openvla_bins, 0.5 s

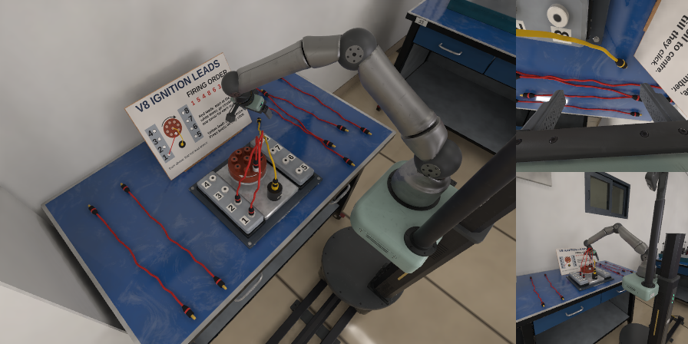R -4 -227 1150, 31 18 93, -85 -38 36, 98. Base. Camera 1768, 0 -57 -82

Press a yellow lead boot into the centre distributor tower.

118 118 166 150 124 75 228 128 128 128
